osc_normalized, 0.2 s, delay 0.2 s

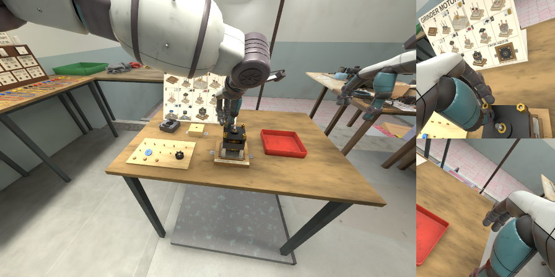R 727 -450 218, -1 0 -100, 100 -5 -1, 90, tips 22 3 153, 34 113 155, 9 113 154. L 728 -30 141, 0 -1 -100, -90 -44 0, 6, tips 22 -44 153, 34 -70 155, 9 -70 155. Base. Head 4 38. Camera 266 6 418, 79 6 -61, 7 -100 0

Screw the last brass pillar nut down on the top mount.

[0.000, 0.000, 0.000, 0.000, 0.000, 0.000, -0.52, 0.000, 0.000, 0.000, 0.000, 0.000, 0.000, 0.000, 0.000, 0.000, -0.003, 0.000, 0.001, -0.003, 0.010, -0.116, 0.98, 0.000, 0.000, 0.000, -0.003, 0.002, -0.005, 0.000, 0.029, -0.007, 0.000, 0.000, 0.000, 0.000, 0.000]
